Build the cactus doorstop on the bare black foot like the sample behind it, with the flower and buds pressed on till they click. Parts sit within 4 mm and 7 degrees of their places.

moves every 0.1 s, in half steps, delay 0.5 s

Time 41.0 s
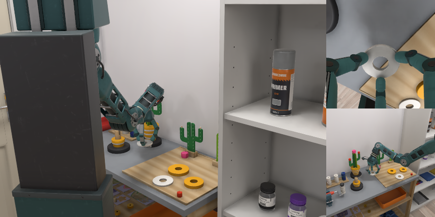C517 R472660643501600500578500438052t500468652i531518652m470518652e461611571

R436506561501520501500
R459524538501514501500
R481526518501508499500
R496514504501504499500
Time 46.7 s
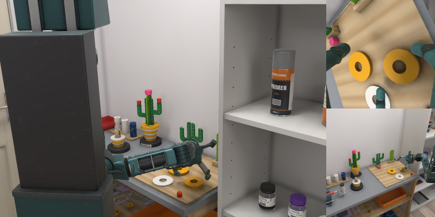C517 R525667578517580558476560424111t500436652i555532653m445532653e446632520

R501526501499500499500t500513500i490494500m510494500
R501524501t500509500i490494500m510494500
R501514501i490494500m510494500
R500504500t500502500i496498500m504498500
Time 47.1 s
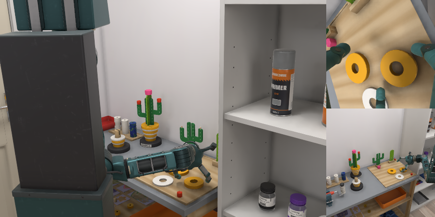C517 R526668578518580558476560424111t500436652i555532653m445532653e446632520

Rt500503500i500500499m499500500
Rt500504500i501500500
Rt500502500i496498500m504498500
Rt500504499i490494499m510494499
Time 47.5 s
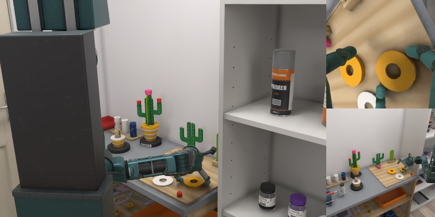C517 R526673578518580557476560424090t500448652i547527653m453527653e446632521

Rt500508499i485491498m515491498
Rt500509498i484491497m516491497
Rt500506499
Rt500495501i497498500m503498500
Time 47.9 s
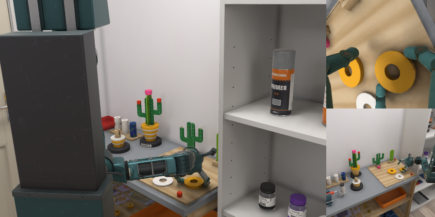C517 R526674578518580557476560424085t500452652i545526652m455526653e446632521

R499496501
R497478503500498500500i496498500m504498500
R493456507500496500500i494497500m506497499
R477438528500492500500
R458430548500488500500i493496500m507496499
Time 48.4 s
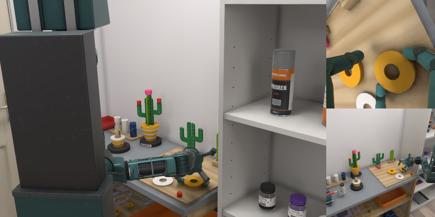C517 R526674578518580557476560424076t500461651i543525652m457525652e446632521

R442438563500486500500i492495499m507496499
R433452572500486500500m508495499
R429462579500486500500i491495499
R429468579501486501500i490494499m509495499
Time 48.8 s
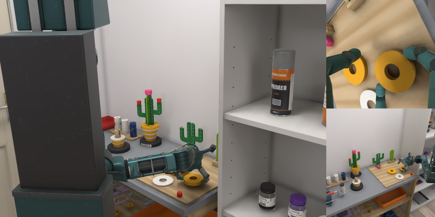C517 R525669578518580557477560423081t500454652i544525652m456525653e446632521

R428474581501486501500m510494499
R428478581500484500500i489494499
R427478582501484499500m511494499
R428480581503484500500i488493499m511493499
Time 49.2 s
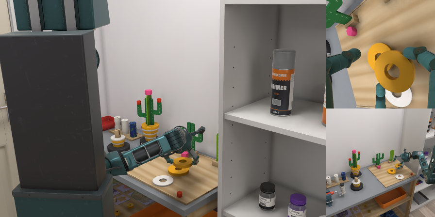C517 R514656591512580558484559421081t500454652i544525653m457525652e443632521

R427484582501484501500m512493499
R427486582500484500500i487493498
R427486582500484500500m513492498
R425486581501484501500i486492498m514492498
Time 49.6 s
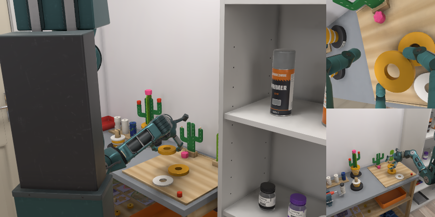C517 R498651608506581559493559420081t500454652i543525653m457525652e442632522

R425488581501484501500
R427490582500486500500i486492498m515491498
R427492582500486500500i485491497
R427494582501484501500m516491497
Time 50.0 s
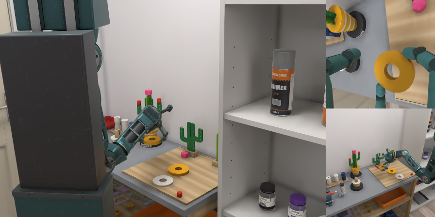C517 R482647626500581559502559419080t500454652i543525653m457525653e445632527

R427496582501484501500i484491497m516491497
R427498582500486500500m517490497
R429506579500488500500i483490497
R435516570500488500500m518490496
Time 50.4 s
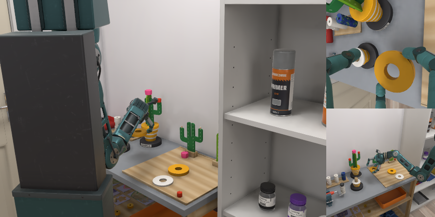C517 R466645643493581559511559420080t500454652i543525653m457525653e447630538

R454526550503490500500m518489496
R478530526503494500500i482490496m519489496
R495522509
R500508500500498500500i481489496m520489496
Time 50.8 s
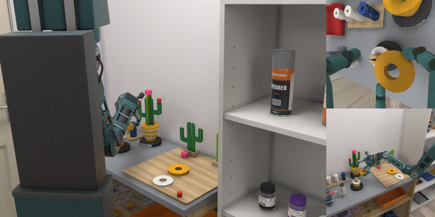C517 R450644661486581557520559422080t500454652i543525653m457525653e447625552

R501500499
Ri480489496m520488495
Rm521488495
Ri480488495
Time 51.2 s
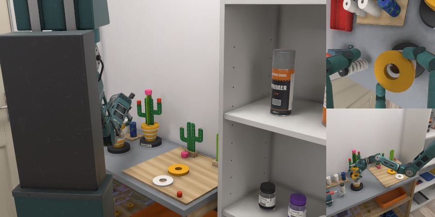C517 R440649672483580557525559424080t500454652i543525653m457525653e445621561

R501504499i479488495m522488495
R501512499
R501522499i478488495m522487494
R501530501m523487494
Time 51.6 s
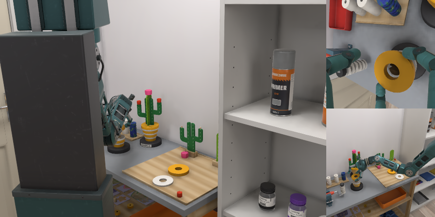C517 R439650672482581557526559424080t500454652i543525653m457525653e445621561

R500536500i478487494
R500538500i477487494m523487494
R500530500m524486494
R500514500i476486494
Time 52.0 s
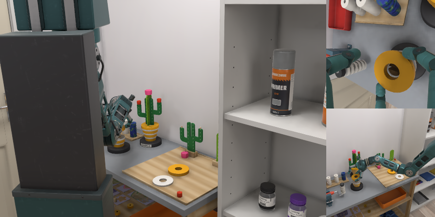C517 R440651672482580557526559424079t500454652i543525653m457525653e445621561

R500502500
Rm525486493
Ri475486493
Rt500493500i481489495m520489495
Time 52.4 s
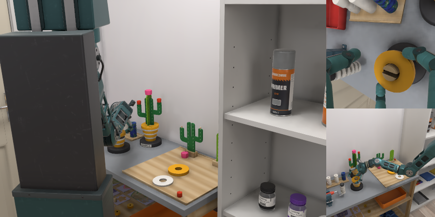C517 R440658672482580557526559424079t500454652i542525653m458524652e445621561

Rt500490500i485491496m516491496
Ri486492497m515491497
Rt500495500i486492497m513492497
Ri487493498m512493498
Ri488493498m511494498
Ri489494499m510494498
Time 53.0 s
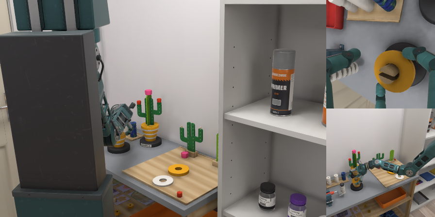C517 R440660672482580557526559424080t500453652i543525652m458524652e445621561

Ri490494499m509495499
Ri492495499m508495499
Ri493496499m507496499
Rm506497499
Ri494497500m505497500
Ri495497500m504498500
Ri496498500m503498500
